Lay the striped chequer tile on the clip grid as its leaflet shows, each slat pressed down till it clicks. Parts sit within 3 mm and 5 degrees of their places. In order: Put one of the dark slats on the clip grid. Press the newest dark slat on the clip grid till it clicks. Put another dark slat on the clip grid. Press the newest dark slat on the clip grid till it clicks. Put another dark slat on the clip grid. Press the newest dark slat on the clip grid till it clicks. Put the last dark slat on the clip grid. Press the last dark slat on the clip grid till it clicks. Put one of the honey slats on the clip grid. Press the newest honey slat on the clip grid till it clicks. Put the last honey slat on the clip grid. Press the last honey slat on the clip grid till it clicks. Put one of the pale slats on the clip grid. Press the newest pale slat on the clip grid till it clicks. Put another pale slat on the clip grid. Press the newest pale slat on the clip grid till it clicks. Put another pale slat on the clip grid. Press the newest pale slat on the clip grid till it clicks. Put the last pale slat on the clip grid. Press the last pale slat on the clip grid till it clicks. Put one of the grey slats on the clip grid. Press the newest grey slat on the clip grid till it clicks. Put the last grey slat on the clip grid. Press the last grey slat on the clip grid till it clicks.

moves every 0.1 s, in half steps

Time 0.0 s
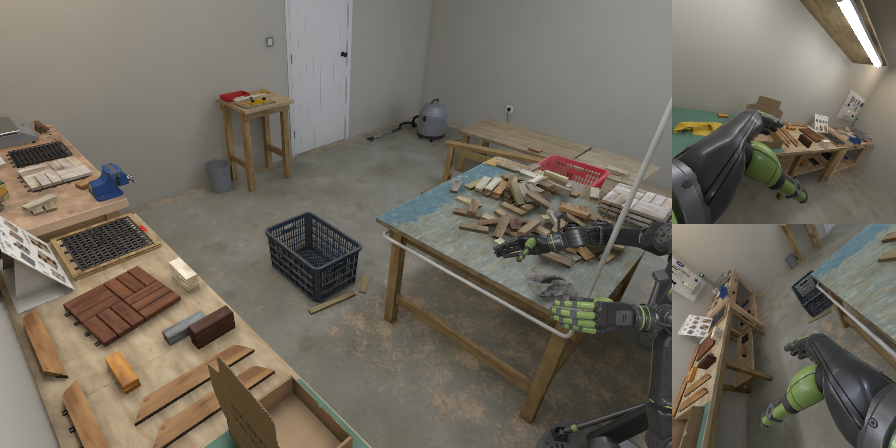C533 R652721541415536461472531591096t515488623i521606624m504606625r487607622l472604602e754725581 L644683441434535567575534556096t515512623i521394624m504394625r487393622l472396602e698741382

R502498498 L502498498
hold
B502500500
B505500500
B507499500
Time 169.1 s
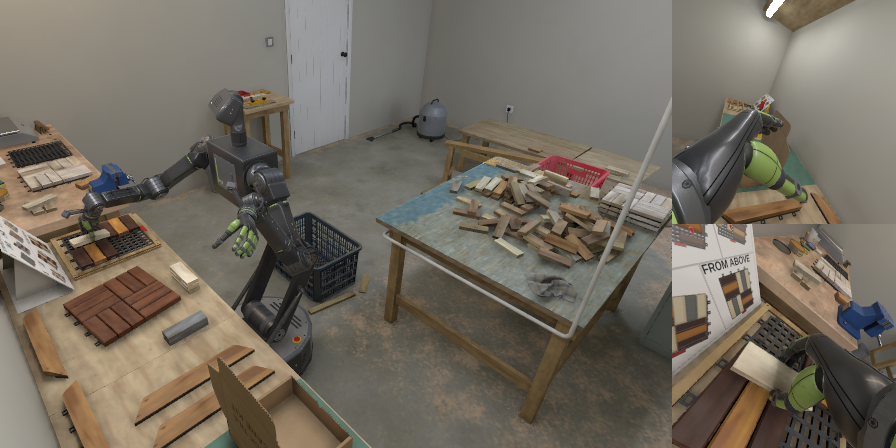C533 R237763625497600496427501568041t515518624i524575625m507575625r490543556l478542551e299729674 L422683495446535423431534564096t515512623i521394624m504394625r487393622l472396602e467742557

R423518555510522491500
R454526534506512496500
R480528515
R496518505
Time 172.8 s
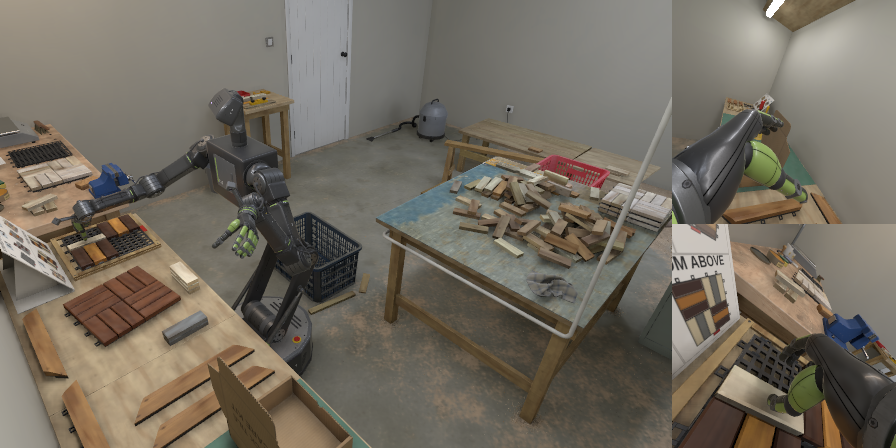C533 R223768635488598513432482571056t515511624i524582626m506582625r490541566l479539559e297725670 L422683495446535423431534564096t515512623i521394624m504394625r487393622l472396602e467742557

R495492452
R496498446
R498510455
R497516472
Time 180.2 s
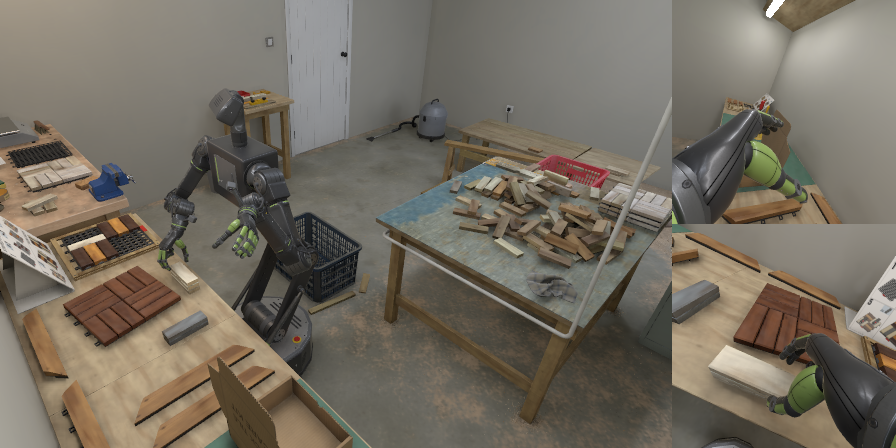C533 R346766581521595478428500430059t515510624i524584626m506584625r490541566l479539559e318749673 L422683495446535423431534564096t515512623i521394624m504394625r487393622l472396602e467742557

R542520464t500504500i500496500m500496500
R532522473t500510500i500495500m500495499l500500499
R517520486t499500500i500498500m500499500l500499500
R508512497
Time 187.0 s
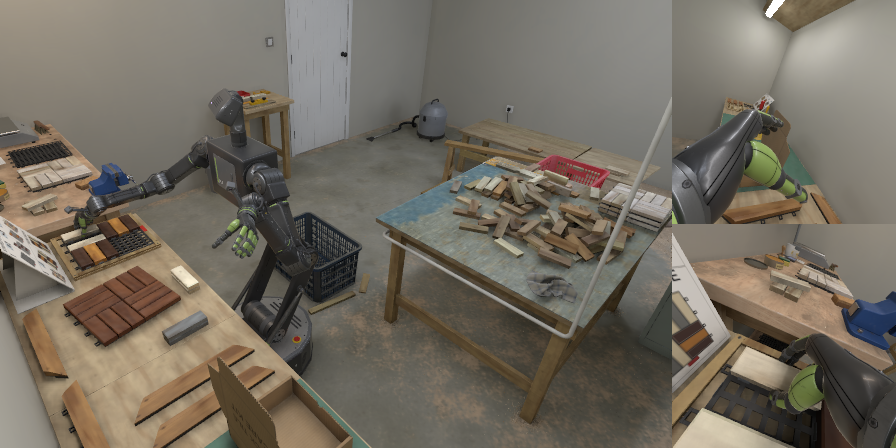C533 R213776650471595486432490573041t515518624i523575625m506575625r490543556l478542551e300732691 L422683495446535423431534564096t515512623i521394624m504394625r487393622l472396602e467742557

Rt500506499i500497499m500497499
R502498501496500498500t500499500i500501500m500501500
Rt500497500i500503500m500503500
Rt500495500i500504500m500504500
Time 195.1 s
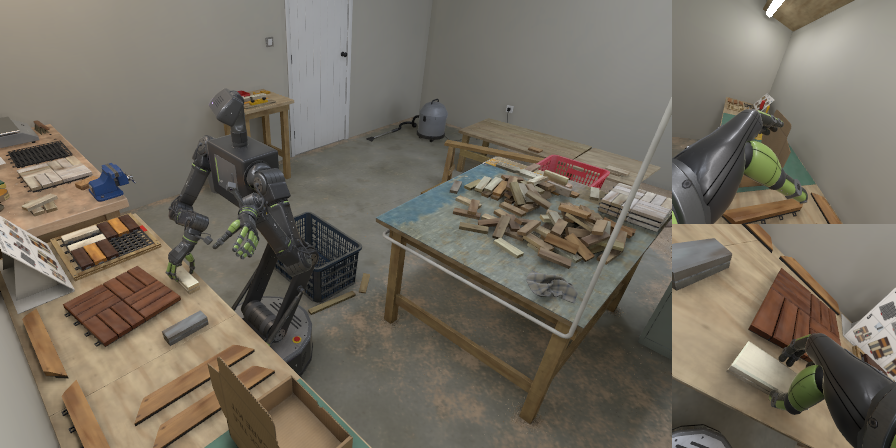C533 R353775576500600500429500430047t515517624i523580625m506580625r490540565l479540559e329750655 L422683495446535423431534564096t515512623i521394624m504394625r487393622l472396602e467742557

Rt500496500
hold
Rt500505500i500495500m500495500
hold
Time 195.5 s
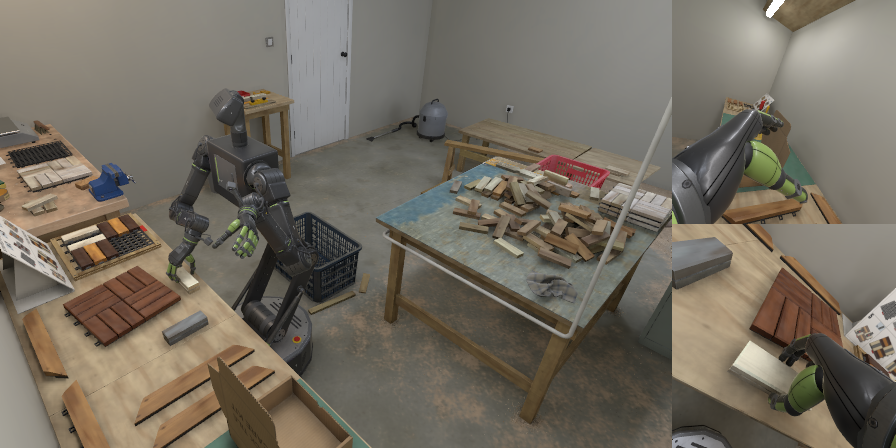C533 R353776576500600500429500430049t515514624i524579626m506579625r490540566l479540559e329750655 L422683495446535423431534564096t515512623i521394624m504394625r487393622l472396602e467741557

Rt500505500i500495500m500495500
Rt500501500i500499500m500499500
Rt501517497i499492498m500492497r500500498l500500499
Rt503533491i499484497m500484495r500500497l500500497
Rt504542485i498479495m499480493r500500497
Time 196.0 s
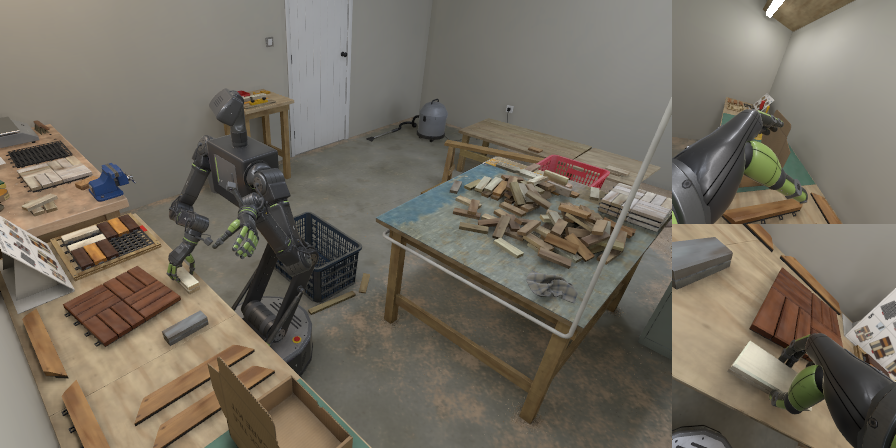C533 R353776576500600500429500430041t515519624i524575625m506575625r490540565l479540558e329750655 L422683495446535423431534564096t515512623i521394624m504394625r487393622l472396602e467742557

Rt504540486i498480495r500500497l501500498
Rt504538487r500500497l501501498
Rt503534489i499481496m500482495r500500497l501501498
Rt502529492i499484497m500485496r500500497l500500498
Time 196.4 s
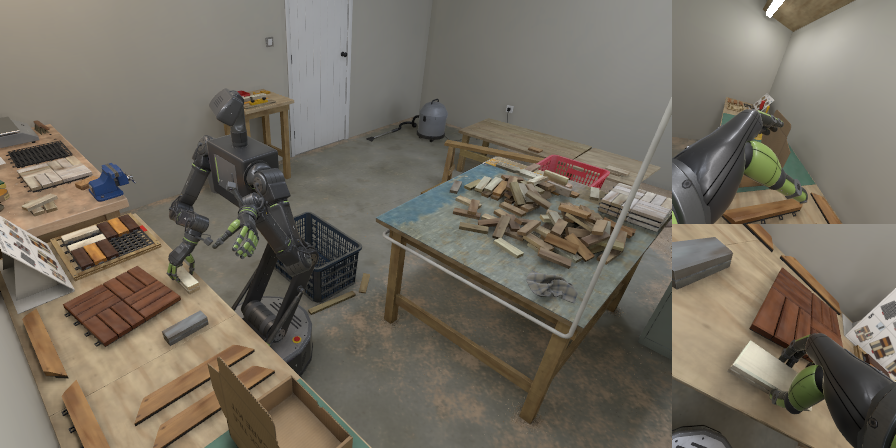C533 R353776576500600500429500430041t515519624i523575625m506575625r490540561l479540555e329750655 L422683495446535423431534564096t515512623i521394624m504394625r487393622l472396602e467742557

R501494503t502523495i499488498m500488497r500500497l500500498
R501474503t501519496i499490498m500490497l500500498
R494450504500498500500t501516497i499491499m500491498r500501498l500501498e486484483
R472428509494488504500t501515497i499492499m500492498
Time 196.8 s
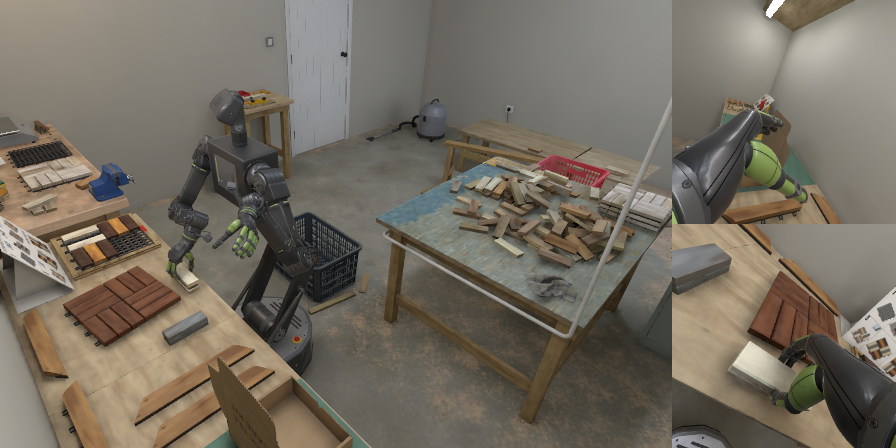C533 R353771576500600500429500430042t515518624i524575625m506575625r490540558l479541552e328748654 L422683495446535423431534564096t515512623i521394624m504394625r487393622l472396602e467742557

R445424521489478510500t501517497
R412450535485468515500t501520496i499490498m500490498r499501499l500501499
R386480544483460519500t502522495i499489498m500489497
R377496550483452523500t502523495r500501499e404450652
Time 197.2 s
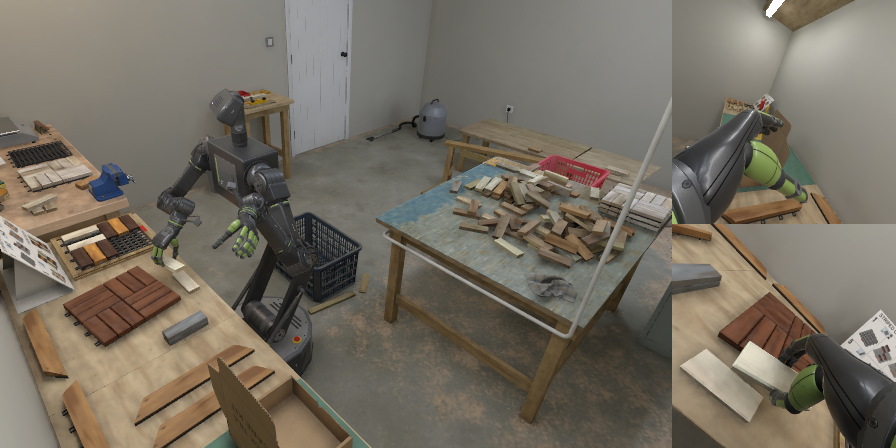C533 R334760581491599488447485416042t515518624i523575625m507575625r490541557l478542551e311742669 L422683495446535423431534564096t515512623i521394624m504394625r487393622l472396602e467741557

R381498556485448524500r500502499e415430661
R385498563489446524500m499489497e434410659
R389498567495446522500e452396643
R400498567502450516500
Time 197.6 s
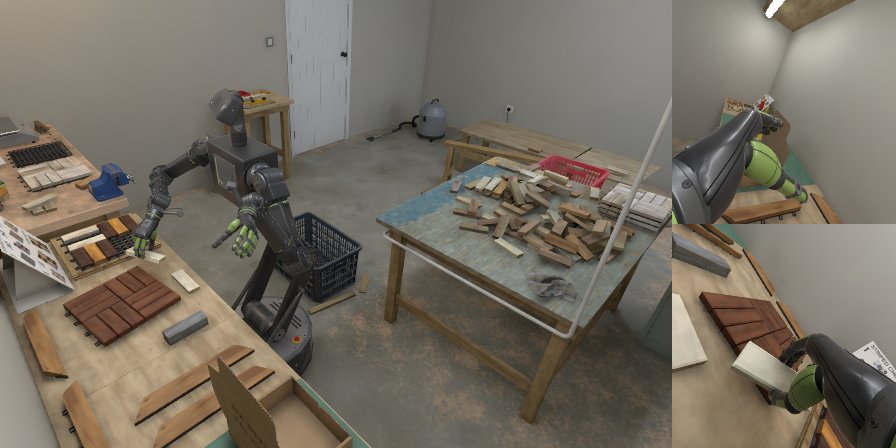C533 R309760593481595475487472405041t515518624i523575625m506575625r490543556l478542551e297724702 L422683495446535423431534564096t515512623i521394624m504394625r487393622l472396602e467742557

R413500568508454512500
R423498564509458509500
R436496559511464505500e488414541
R445496554513470501500
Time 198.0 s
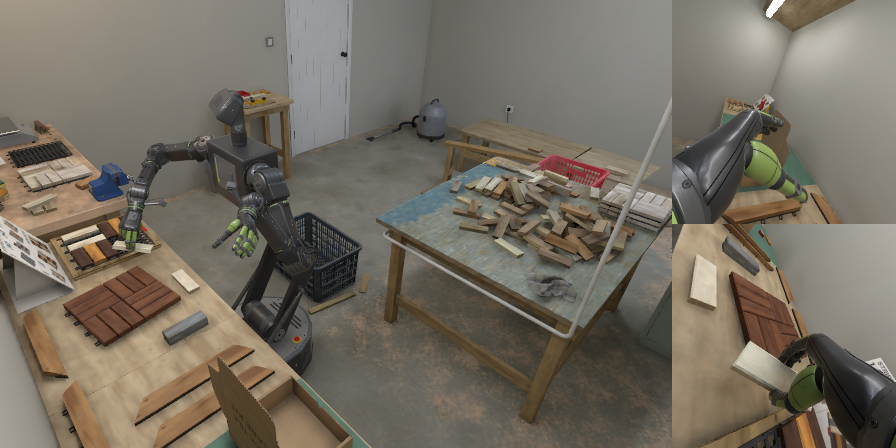C533 R292761607482595475520479404041t515518624i523575625m506575625r490543556l478542551e293704716 L422683495446535423431534564096t515512623i521394624m504394625r487393622l472396602e467742557

R450498554513472501500
R447498564516468498500
R444498576521462496500
R441496588523458493500
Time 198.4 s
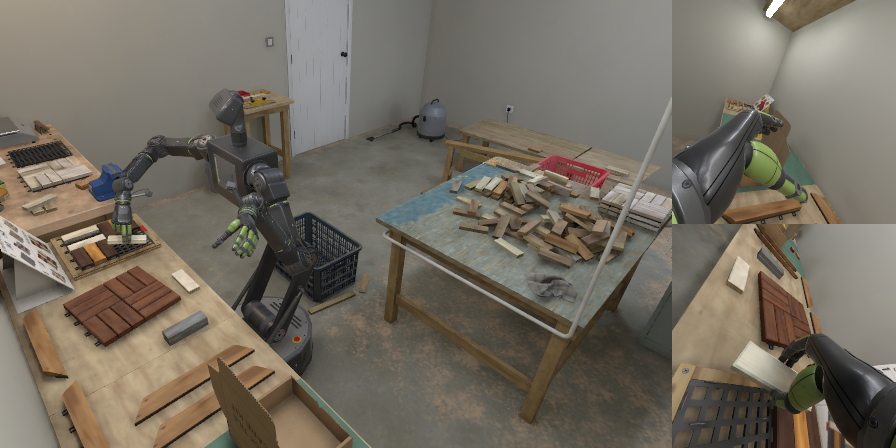C533 R280761621487598483541490410041t515518624i523575625m506575625r490543556l478542551e294698720 L422683495446535423431534564096t515512623i521394624m504394625r487393622l472396602e467742557

R438496600525458489500
R438500604524460486500
R447516595519466487500
R462532575515474491500
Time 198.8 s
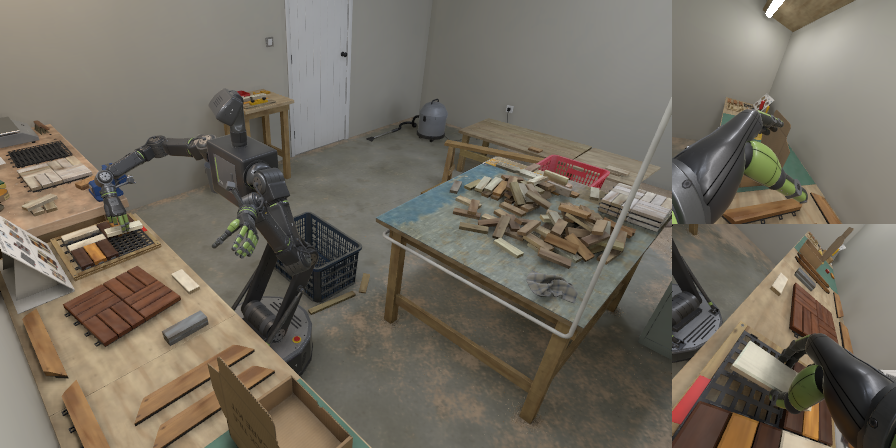C533 R267762642498600496565498424041t515518624i523575625m506575625r490543556l478542551e293698719 L422683495446535423431534564096t515512623i521394624m504394625r487393622l472396602e467742557

R481540544509486495500
R495536517505496498500e494508484
R503520503
hold
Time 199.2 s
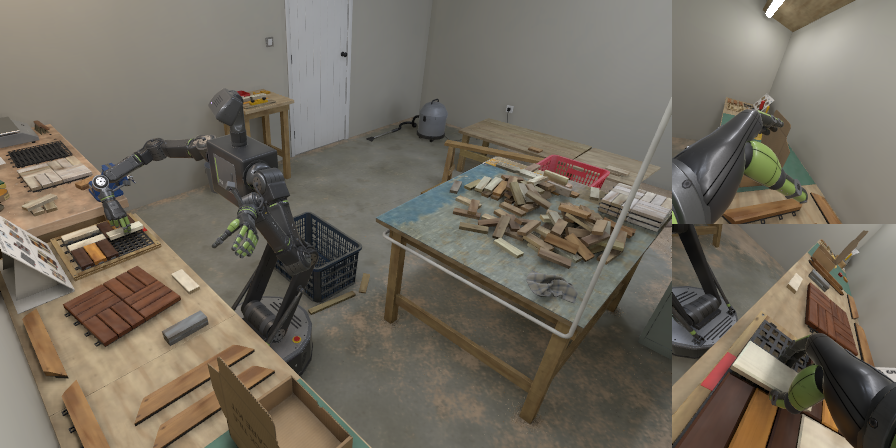C533 R264769648501600500569499428041t515518624i523575625m506575625r490543556l478542551e292700716 L422683495446535423431534564096t515512623i521394624m504394625r487393622l472396602e467742557

hold
hold
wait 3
R503496499
hold
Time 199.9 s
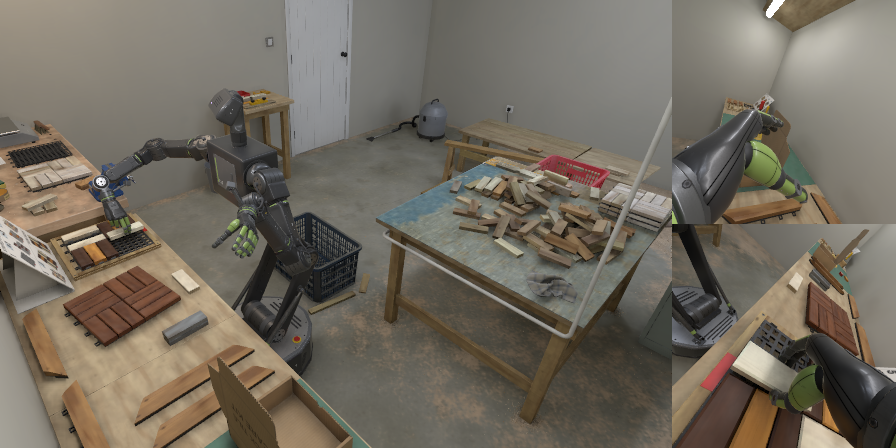C533 R265769648501600500569500428041t515518624i523575625m506575625r490543556l478542551e292700716 L422683495446535423431534564096t515512623i521394624m504394625r487393622l472396602e467742557

hold
R501502498
R501506498
R501510498t501522495
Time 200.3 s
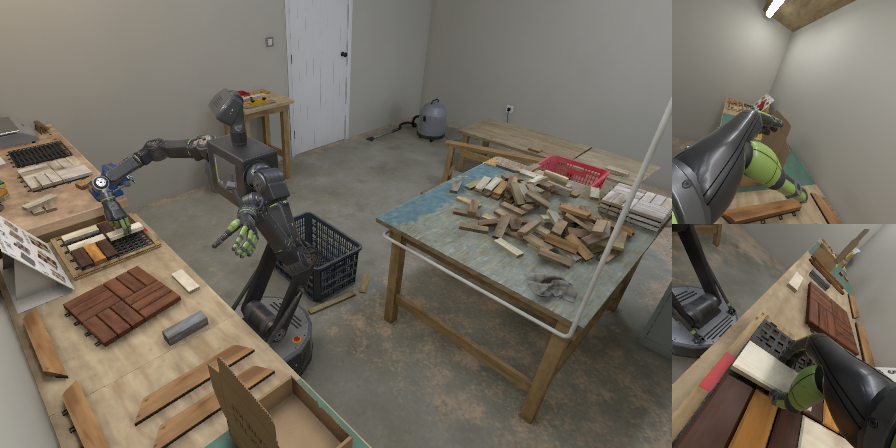C533 R265770647501600500569500428041t515518624i523575625m506575625r490543556l478542551e292700716 L422683495446535423431534564096t515512623i521394624m504394625r487393622l472396602e467742557

R502512501t501517497i500492499m500492498
R502508501t500506499i500497499m500497499
Rt500499500i500501500m500501500
Rt500497500i500503500m500503500
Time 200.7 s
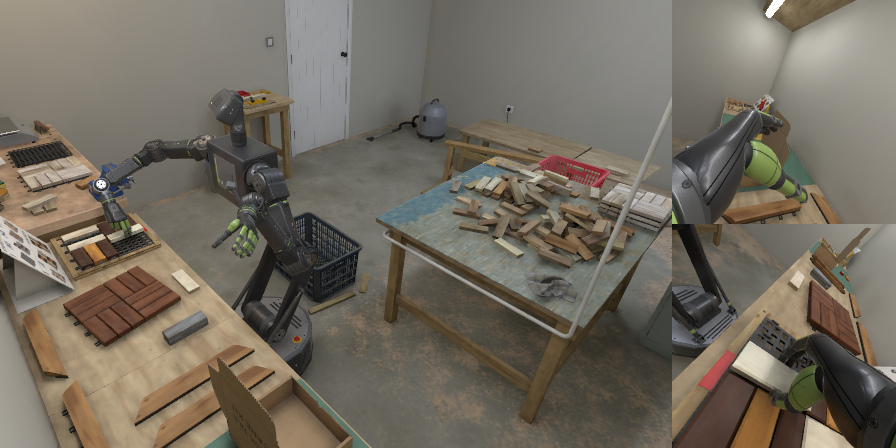C533 R265772647501600500569499428044t515517624i524576625m506576625r490543556l478542551e292701715 L422683495446535423431534564096t515512623i521394624m504394625r487393622l472396602e467742557

Rt500495500i500505500m500505500
Rt500494500i500506500m500506500r500498504l500498504
Rt500496500i500504500m500504500r500499504l500499503
Rt500499500m500501500r500498507l501498505
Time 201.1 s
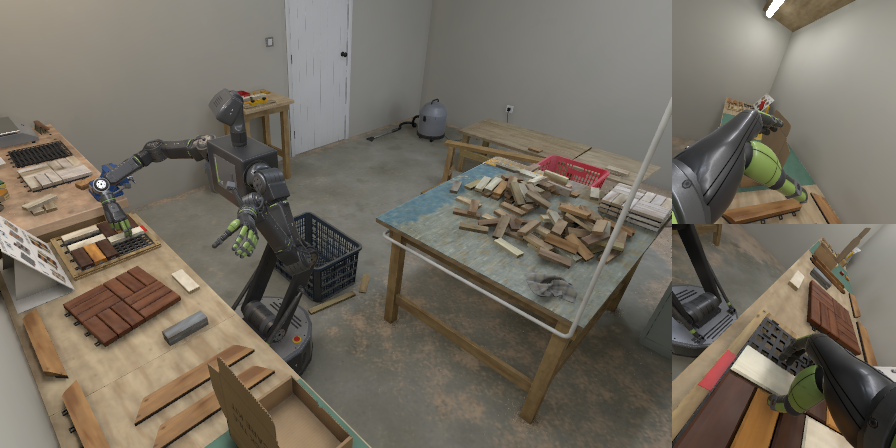C533 R265772647501600500569500428056t515511624i524582625m506582625r490542559l478541553e292701715 L422683495446535423431534564096t515512623i521394624m504394625r487393622l472396602e467742557

R502496501l500500503
R502488501r500500503l500500503
R504478500498500499500r500500502l500500502
R511480490491500491500r500500502
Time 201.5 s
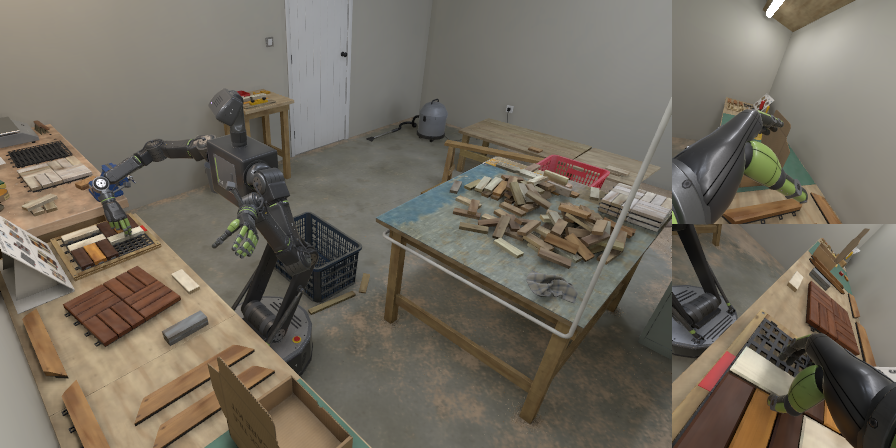C533 R265770647501600500569499428055t515511624i524582625m506582626r490541564l478540557e292701716 L422683495446535423431534564096t515512623i521394624m504394625r487393622l472396602e467742557

R520486480482500486500l500500501
R524494476483500484500r500500501l500500501
R524498476488500488500
R515498485
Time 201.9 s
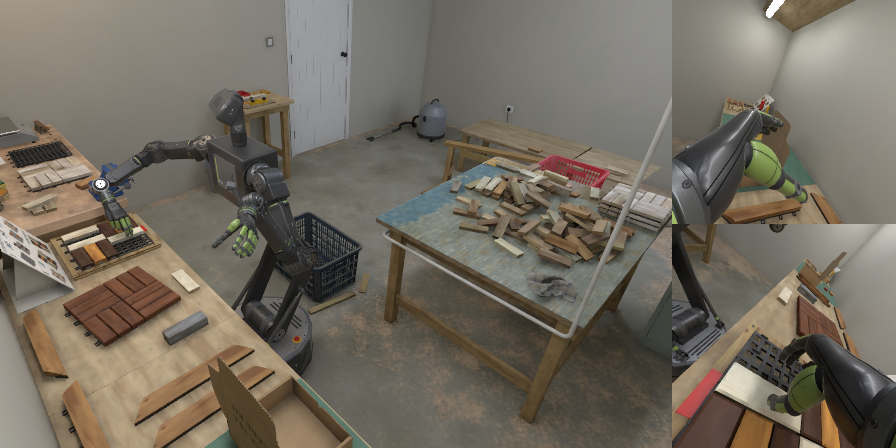C533 R269769642511599489568484429055t515511624i524582625m506582626r490541566l478540559e292703715 L422683495446535423431534564096t515512623i521394624m504394625r487393622l472396602e467742557

R506498496496500498500l501499501
hold
R502498501500500500500
R502498501
